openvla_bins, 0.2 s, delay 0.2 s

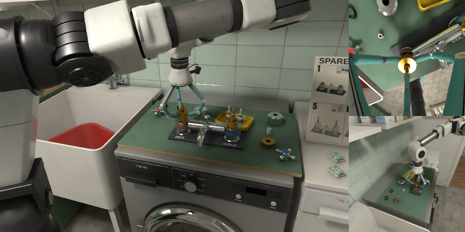R 31 13 925, 6 87 48, 16 47 -87, 39, tips 0 -25 167, 23 13 167, -22 13 167. Base. Camera 1383, -6 -88 -48

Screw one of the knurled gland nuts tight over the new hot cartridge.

128 128 129 134 204 169 34 128 128 128 128 128 128 128 128 128 128 128 128
